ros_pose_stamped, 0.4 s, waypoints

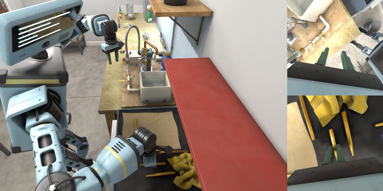R 392 -521 14, 18 -8 -98, -37 -93 1, 11. L 429 98 210, 0 0 -100, -97 -25 0, 41. Base. Camera 201 -816 746, 32 67 -67, 90 -43 0
right_pose: {position: {x: 0.3925, y: -0.5209, z: 0.0144}, orientation: {x: 0.977, y: -0.189, z: 0.096, w: 0.022}}
right_gripper: {position: 0.0113}
left_pose: {position: {x: 0.4290, y: 0.0981, z: 0.2103}, orientation: {x: 0.791, y: -0.611, z: 0.000, w: 0.001}}
left_gripper: {position: 0.0405}
base: {forward: 0.0000, left: 0.0000, turn_left: 0.000}

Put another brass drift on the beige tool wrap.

right_pose: {position: {x: 0.3932, y: -0.5123, z: 0.0397}, orientation: {x: 0.974, y: -0.202, z: 0.096, w: 0.023}}
right_gripper: {position: 0.0004}
base: {forward: 0.0001, left: -0.0001, turn_left: 0.000}
